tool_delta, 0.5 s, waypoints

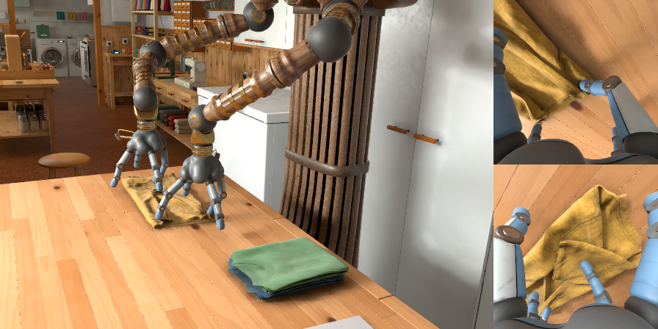R -327 550 1638, 0 100 0, 89 0 45, 123, tips 0 -116 177, 140 0 161, 0 27 179, -140 0 161. L -115 559 1375, 0 100 0, 89 0 45, 136, tips 0 25 179, 140 0 160, 0 -130 165, -138 0 161. Base. Camera 1440, 1 28 96, 100 -3 0

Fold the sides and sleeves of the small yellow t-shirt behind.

R500501487500500500501t500500500i500500500m500500500r500500500 L518498500500500500506t500500500i499500500m500492496r498500499 B500500500
